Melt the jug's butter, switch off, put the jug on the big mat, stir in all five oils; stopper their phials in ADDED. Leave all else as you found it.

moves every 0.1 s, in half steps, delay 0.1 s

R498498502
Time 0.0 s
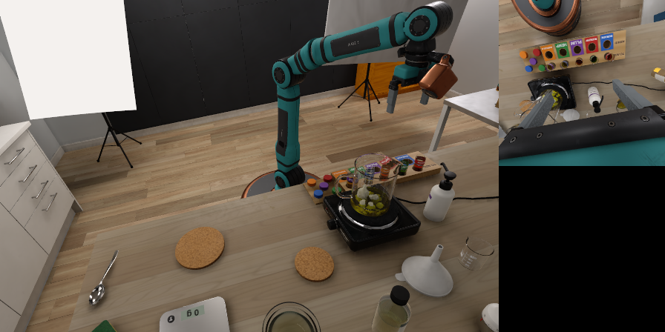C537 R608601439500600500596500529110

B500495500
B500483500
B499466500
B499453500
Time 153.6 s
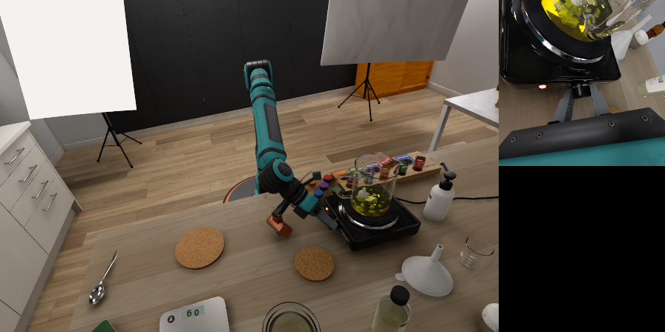C537 R544668386568565467519441421031

hold
hold
hold
hold
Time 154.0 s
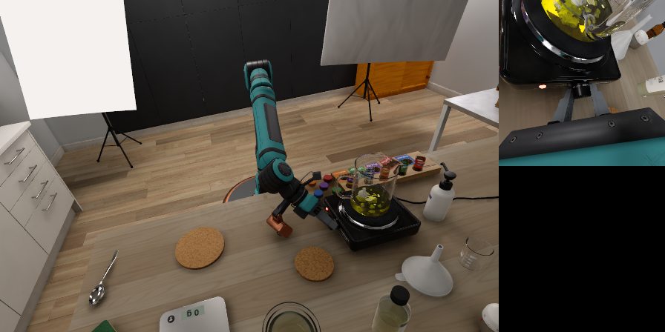C537 R544668386568565467519441421031

hold
hold
hold
hold
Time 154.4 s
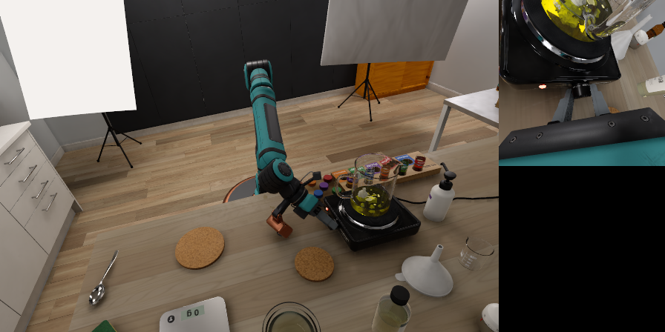C537 R544668386568565467519441421031

hold
hold
hold
hold
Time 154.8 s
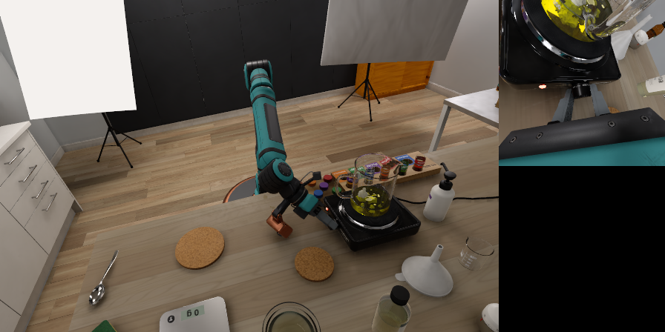C537 R544668386568565467519441421031

hold
hold
hold
hold
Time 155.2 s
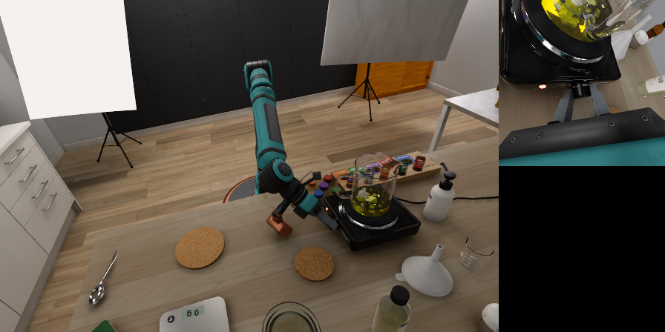C537 R544668386568565467519441421031

hold
hold
hold
hold
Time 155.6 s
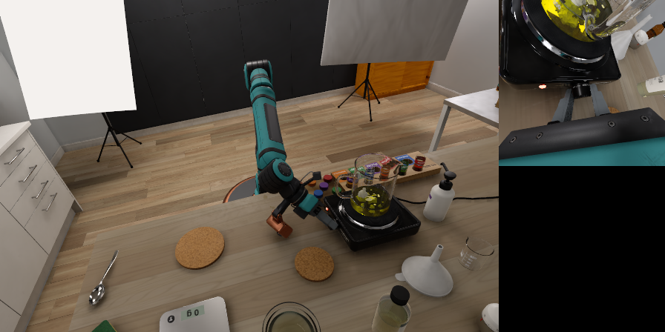C537 R544668386568565467519441421031

hold
hold
hold
hold
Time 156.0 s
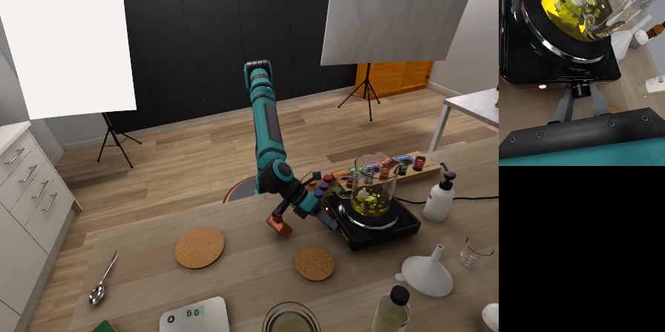C537 R544668386568565467519441421031

hold
hold
hold
hold
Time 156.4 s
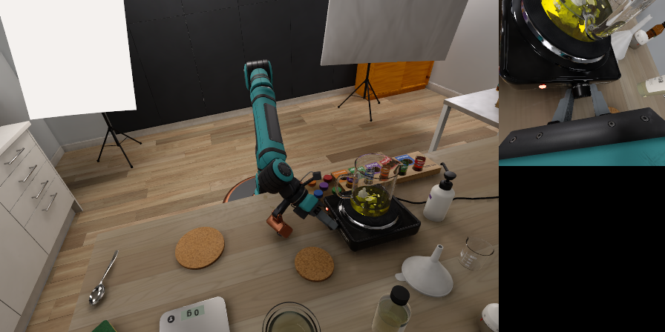C537 R544668386568565467519441421031

hold
hold
hold
hold
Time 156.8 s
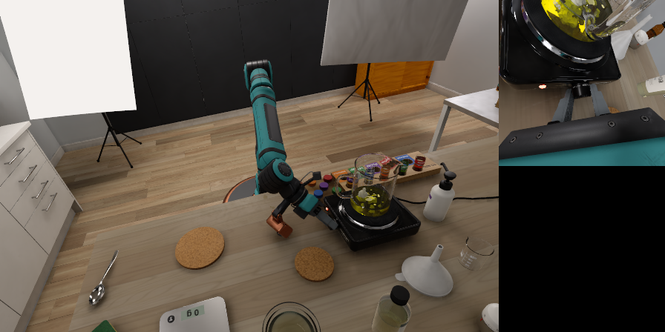C537 R544668386568565467519441421031

hold
hold
hold
hold
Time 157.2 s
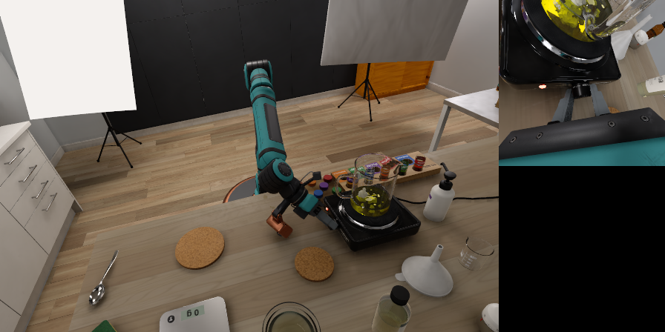C537 R544668386568565467519441421031

hold
hold
hold
hold
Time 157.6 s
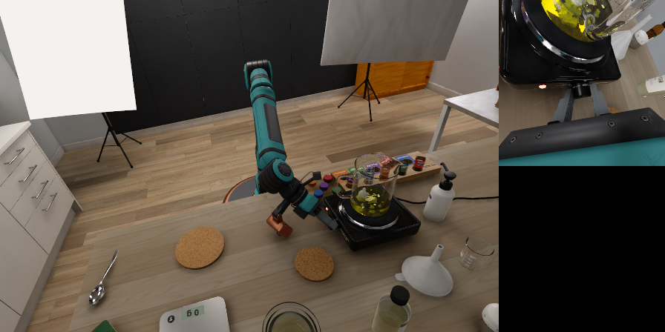C537 R544668386568565467519441421031

hold
hold
hold
hold
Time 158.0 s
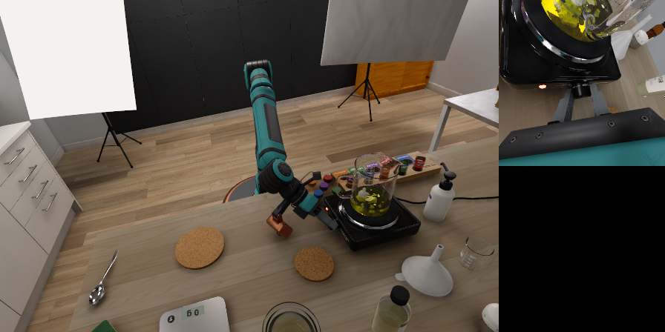C537 R544668386568565467519441421031

hold
hold
hold
hold
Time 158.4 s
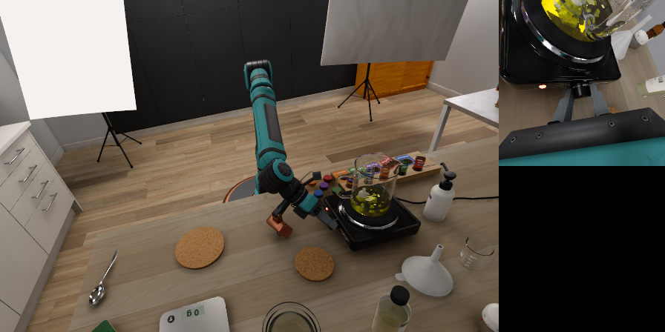C537 R544668386568565467519441421031

hold
hold
hold
hold
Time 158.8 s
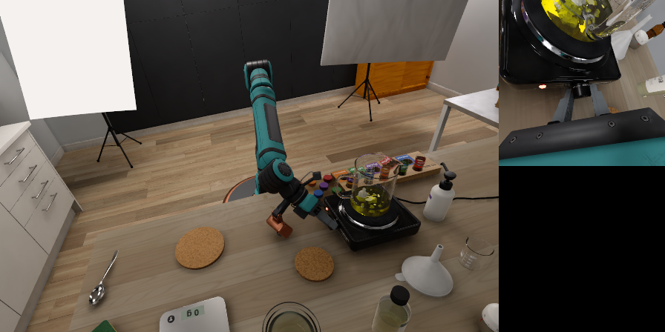C537 R544668386568565467519441421031

hold
hold
hold
hold
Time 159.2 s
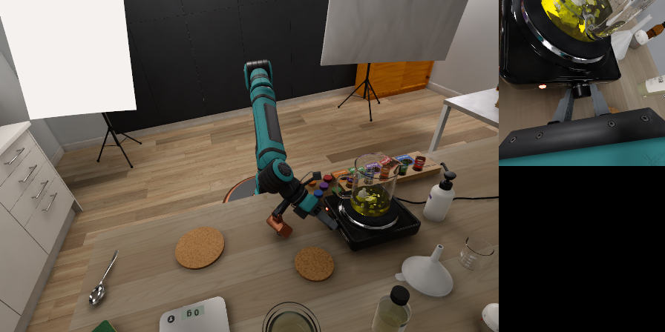C537 R544668386568565467519441421031

hold
hold
hold
hold
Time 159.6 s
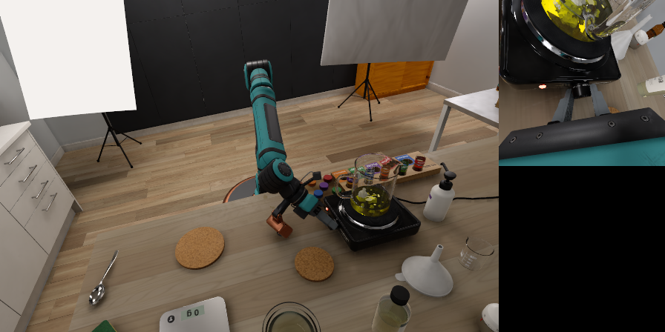C537 R544668386568565467519441421031

hold
hold
hold
hold
